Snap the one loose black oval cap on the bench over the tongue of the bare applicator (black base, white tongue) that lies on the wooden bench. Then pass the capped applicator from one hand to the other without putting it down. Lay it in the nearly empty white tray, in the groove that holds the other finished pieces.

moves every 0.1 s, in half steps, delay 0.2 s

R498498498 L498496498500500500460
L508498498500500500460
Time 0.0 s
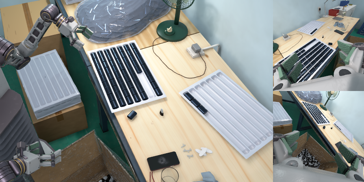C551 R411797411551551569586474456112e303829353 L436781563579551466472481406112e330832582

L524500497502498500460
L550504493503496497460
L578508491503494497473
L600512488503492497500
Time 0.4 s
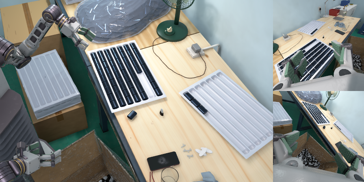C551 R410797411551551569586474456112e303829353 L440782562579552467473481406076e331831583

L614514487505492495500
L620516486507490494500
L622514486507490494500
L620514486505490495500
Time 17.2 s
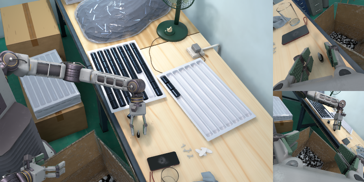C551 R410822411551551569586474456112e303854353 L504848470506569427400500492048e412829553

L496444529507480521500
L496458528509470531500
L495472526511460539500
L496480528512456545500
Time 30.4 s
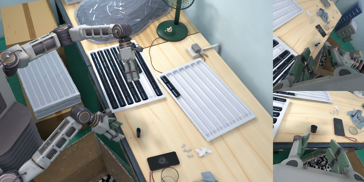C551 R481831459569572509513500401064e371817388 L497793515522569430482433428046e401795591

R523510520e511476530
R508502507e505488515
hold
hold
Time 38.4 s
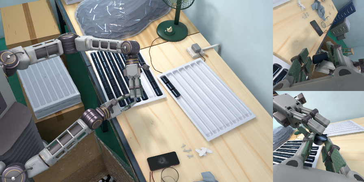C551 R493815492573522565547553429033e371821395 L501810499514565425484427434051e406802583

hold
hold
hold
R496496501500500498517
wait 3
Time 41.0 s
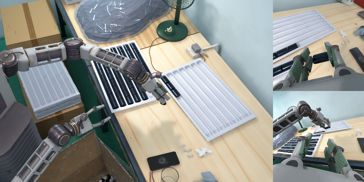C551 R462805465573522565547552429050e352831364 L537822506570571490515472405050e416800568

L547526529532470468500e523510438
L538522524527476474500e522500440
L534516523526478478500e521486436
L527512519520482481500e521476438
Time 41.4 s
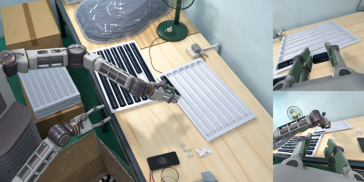C551 R461806465573522565547552429050e352831364 L550830512582552524534491406050e421802557

L519506514515486484500e518482443
L510498510508492492500e510490461
hold
hold
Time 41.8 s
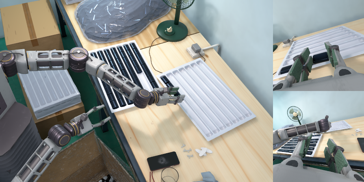C551 R461806465573522565547553429050e352831364 L557833516583536542545499411050e424798546

hold
R498496498
hold
hold
L495496497
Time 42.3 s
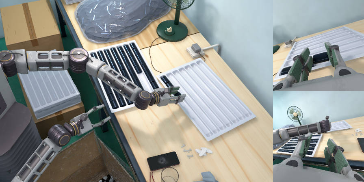C551 R461805465573522565547552429050e352831364 L557834517583535543546500411050e425798545

hold
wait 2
L500504502
L505514505500498500500e504502472
L510530508500498502500e506502462
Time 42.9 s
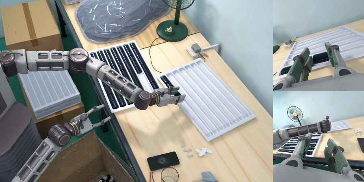C551 R461805465573522565547552429050e352831364 L557834517583535543546500411050e425798545

L515536511498498502500e508504453
L517536511499498504500e505508446
L512530510e503510450
L505520505e502508461
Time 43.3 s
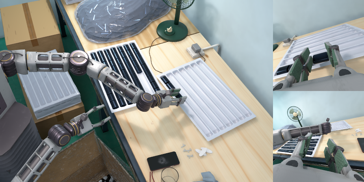C551 R461805465573522565547552429050e352831364 L560840518582536544547500412050e425798540

L501516504e501510467
L500510502e499510469
L498512500e500510471
L498510500500500500507e500512471
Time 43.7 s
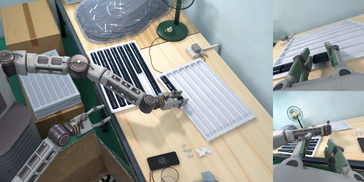C551 R461805465573522565547552429050e352831364 L563846520581537545548501412050e426799533

L496508499e501510475
L496500499
hold
hold
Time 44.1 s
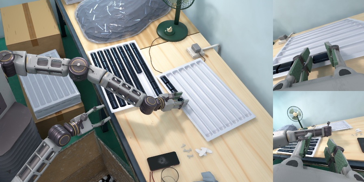C551 R462806465573522565547552429050e352831364 L563849520582537545548501412050e426799531

hold
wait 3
L492494502
hold
L494494501
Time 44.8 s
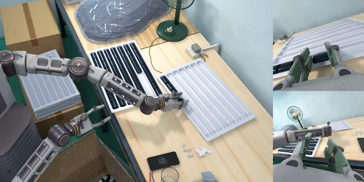C551 R461805465573522565547552429050e352831364 L563849520581537545548501412050e426799530

hold
hold
L496494499500500500510
L496494499500500500509
hold
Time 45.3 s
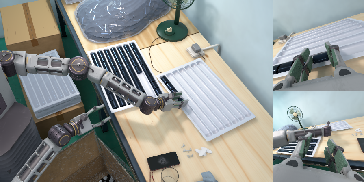C551 R461805465573522565547552429050e352831364 L563849520581537545548501412050e426799531

hold
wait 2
L492488500
L489478498
L485460497e503472512
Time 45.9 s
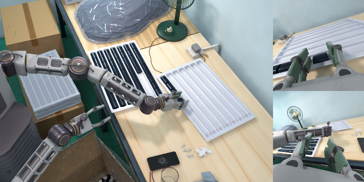C551 R461805465573522565547552429050e352831364 L563849520581537545548501412059e426799531

L481448498e500458520
L474444512500504502500e497458550
L468452532499510504500e489470582
L465466557497514507500e478478603
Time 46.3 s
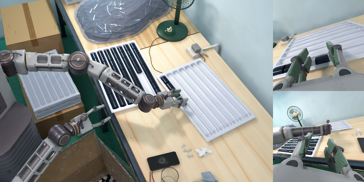C551 R462805465573522565547552429050e352831364 L561843520582537544548501412059e426792536

L465480573498516509500
L465490583498518511500
L462494590498522511500
L460498599496524511500
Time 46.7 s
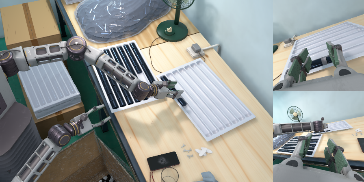C551 R461805465573522565547552429050e352831364 L554836530584541537539502408059e422786558

L456498608496524511500
L455500610497526513500
L458498607497526513500
L460498599496524511500
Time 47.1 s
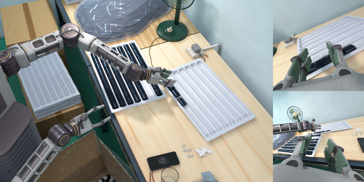C551 R461805465573522565547552429050e352831364 L547836550585548522524502403059e409784581

L464498590498520509500
L466498579498518509500
L471496566498516509500
L478496550499512506500
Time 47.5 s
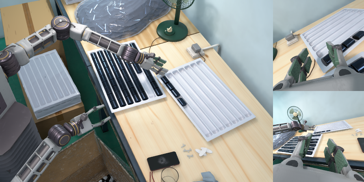C551 R461805465573522565547552429050e352831363 L539836571583555506507501400059e395785596

L484496532499508504500
hold
L497496503500502500500
hold
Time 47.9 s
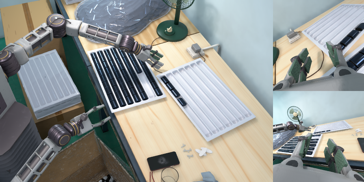C551 R461805465573522565547552429050e352831363 L534836583581559498497500400059e389786600

hold
L498502498500500500461
L500512498
L502524500
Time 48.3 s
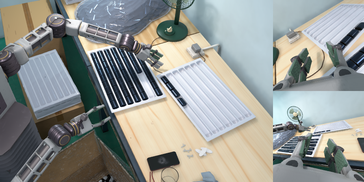C551 R461806465573522565547552429050e352831363 L534836583581559497496500400059e389786601

Re503500503 L504534499e519496486
L504538499
L504530499
L501526496
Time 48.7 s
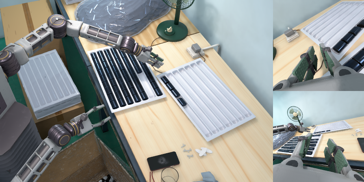C551 R461805465573522565547552429050e352831364 L535842583581559497496500400020e391786599

L504518491
L511508485502498498500
L516504478
L524498470499498496500
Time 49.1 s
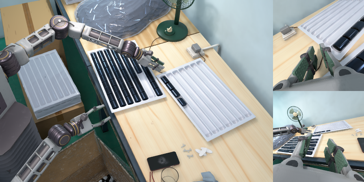C551 R461805465573522565547552429050e352831364 L537848583581559497496500400020e393787597

L530494467499498496500
L536494459501498496500
L538494457501498496500
L537494455501498494500
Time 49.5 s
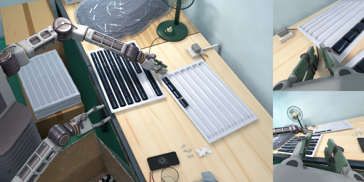C551 R461805465573522565547552429050e352831364 L542850577582557498498500400020e399787593

L536496457
L538494457501498496500
L538494457499498494500e545504443
L538494457499498494500e542506440
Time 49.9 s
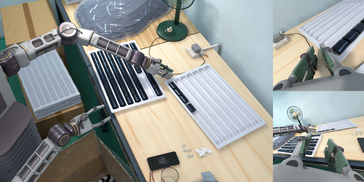C551 R461805465573522565547552429050e352831364 L551850568584555499499500400020e407788584

L538492457501498494500
L535496455501498496500
L536496457501498496500
L529492465501498496500
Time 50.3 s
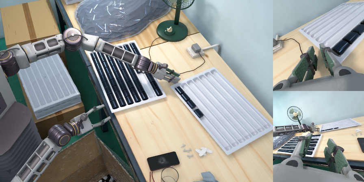C551 R461805465573522565547552429050e352831364 L560849559586552500500500400020e414789573

L517486474501498496500
L495470489499498496500
L473454500
L455434510
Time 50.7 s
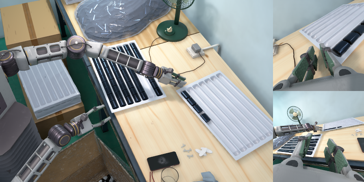C551 R462806465573522565547553429050e352831364 L567848552587549502502500400020e419791563

L444426506
L440420505
L437416503500500500500e452470562
L446426504e459476548
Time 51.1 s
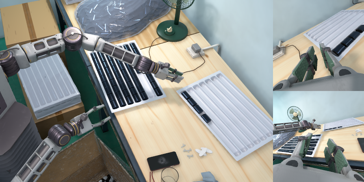C551 R461805465573522565547552429050e352831364 L560837553587549502502500400020e413785575

L459446501e475486528
L476470501
L490486500
L496494499
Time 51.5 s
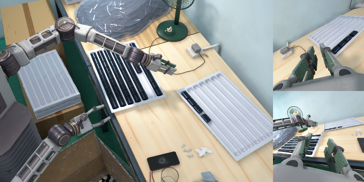C551 R461805465573522565547552429050e352831364 L549823554588548502502500400020e404780587

hold
hold
hold
hold
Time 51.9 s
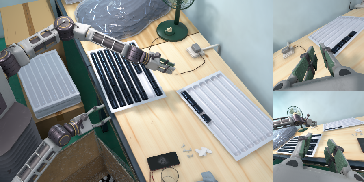C551 R461805465573522565547552429050e352832364 L548822554587549502502500400020e403780588

L500496498
hold
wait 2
L493504508500502502514
L490514521502504508500
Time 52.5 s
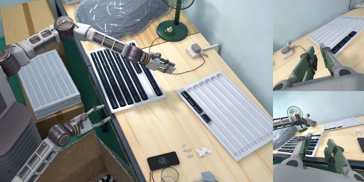C551 R461805465573522565547552429050e352832364 L548822554587549502502500400020e404780587

L485528542501508514500
L481540555502512518500
L479548564500514520500
L477548564501514522500
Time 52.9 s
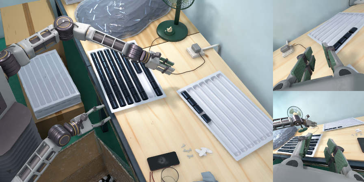C551 R461805465573522565547553429050e352832364 L546827560584555498498501400034e402781590

L477546564503514522500
L478546560502514520500
L481534545501512516500
L486520530500508510500
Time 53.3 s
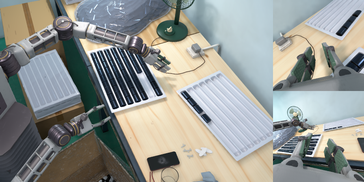C551 R461805465573522565547552429050e352832364 L543836572575566492489501401034e401783591

L492506512501504506500
L495500503
hold
hold
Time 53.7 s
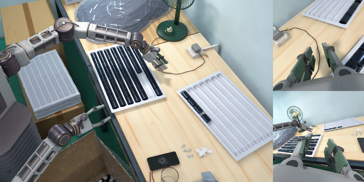C551 R461805465573522565547552429050e352832364 L541842580568572488483500402034e401785590

hold
L500504500500500500488
L504514501500504500500
L511528504500508500500
L513536503500508500500
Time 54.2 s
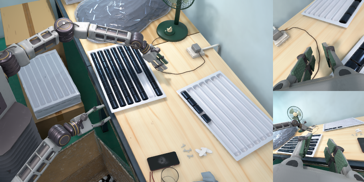C551 R461805465573522565547552429050e352832364 L541843580568572488482500402032e402785590

L509534502500506500500
L504526501500506498500
L500514502
L498506498
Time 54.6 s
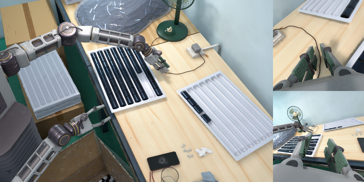C551 R462806465573522565547552429050e352832364 L544851581567572484477500403022e406789585

hold
hold
L498502498500500502478
hold
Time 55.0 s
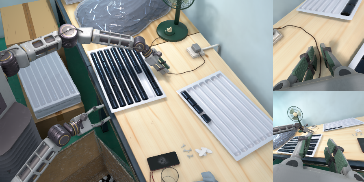C551 R461805465573522565547552429050e352832364 L545853581568572483476500403022e407790584

hold
hold
L496500499
hold
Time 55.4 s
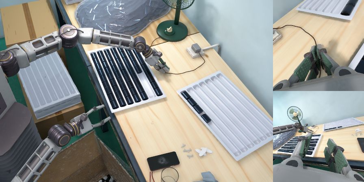C551 R461806465573522565547553429050e352832364 L545853581567572483476499403003e407791584

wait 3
L500498500502498498500
L506496501501496496500
L518494500500492490500
L529492500499488486500
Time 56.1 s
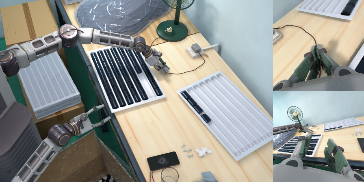C551 R461805465573522565547552429050e352832364 L545853581568572483476500403003e407791584

L537492500498484482500
L543492499497482478500
L541492501497482478500
L537492500498484480500
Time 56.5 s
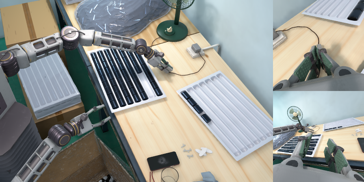C551 R462805465573522565547552429050e352832364 L551853582575565488484500401002e409792581

L525494501499488486500
L514496499500492492500
L504494499501496496500
hold
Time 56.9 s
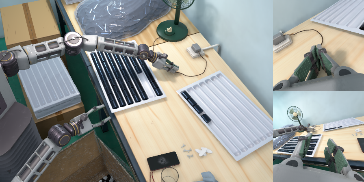C551 R462806465573522565547552429050e352832364 L560853582583555496495500400002e414796574

L493494497
hold
hold
hold
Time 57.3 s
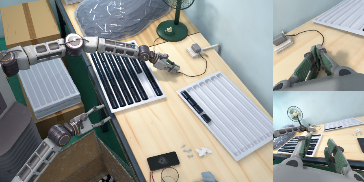C551 R461805465573522565547552429050e352832364 L561853583585553497497500400002e414796572

hold
hold
L491494498
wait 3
L495494497500500500521
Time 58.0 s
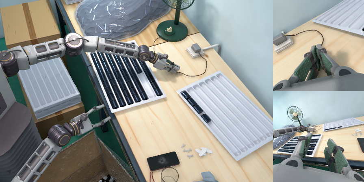C551 R461805465573522565547552429050e352832364 L560853583585553497497500400002e414796573

hold
hold
hold
hold
